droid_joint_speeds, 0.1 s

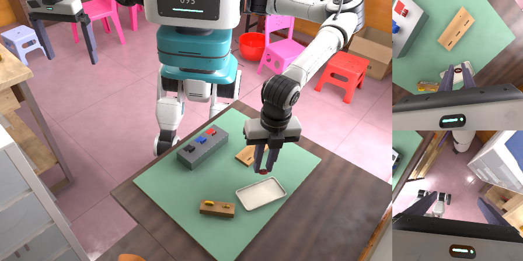R joints -24 129 40 108 -53 87 -141, 390 -296 270, 0 0 -100, 0 -100 0, 128. L joints 107 42 -119 80 -74 75 50, 540 291 77, 0 0 -100, -29 96 0, 24. Torso joints 303. Base. Camera 1078 211 728, -70 -14 -70, -19 98 0

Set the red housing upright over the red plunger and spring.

[-0.02, 0.00, -0.01, 0.01, -0.02, -0.02, 0.01, 0.00, 0.03, 0.04, 0.10, 0.33, -0.07, 0.06, -1.34, 0.84, 0.010, 0.000, 0.000, 0.00]
